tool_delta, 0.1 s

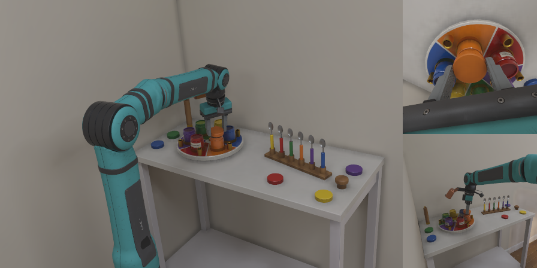R -20 729 1590, -6 99 15, -92 0 -39, 54. Base. Camera 1690, -5 42 91, 99 11 0

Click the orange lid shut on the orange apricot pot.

R499501511500500500488 B500500500
